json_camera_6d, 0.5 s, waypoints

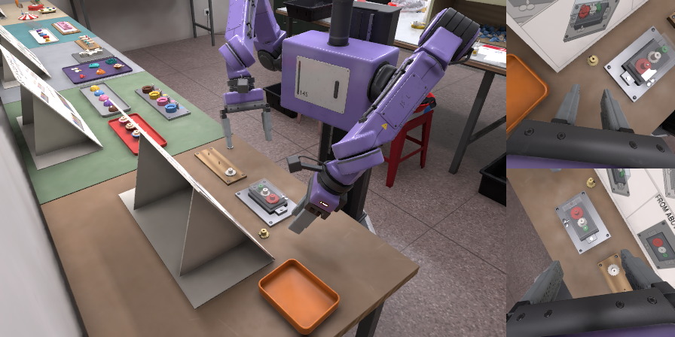R -11 -75 918, 13 97 20, -96 18 -22, 94. L 97 110 771, -44 66 61, 24 -57 79, 36. Base. Camera 601, -2 -81 -58
{"right": {"position": [-0.011, -0.075, 0.918], "rotation": [0.247, 0.159, -0.956, -0.960, 0.176, -0.218], "gripper": 0.094}, "left": {"position": [0.097, 0.110, 0.771], "rotation": [-0.867, -0.489, -0.090, 0.238, -0.568, 0.788], "gripper": 0.036}, "base": [0.000, 0.000, 0.000]}

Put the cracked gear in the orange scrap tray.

{"right": {"position": [-0.011, -0.076, 0.919], "rotation": [0.247, 0.159, -0.956, -0.960, 0.176, -0.218], "gripper": 0.094}, "left": {"position": [0.045, 0.108, 0.782], "rotation": [-0.895, -0.344, -0.284, -0.038, -0.575, 0.817], "gripper": 0.025}, "base": [0.000, 0.000, 0.000]}
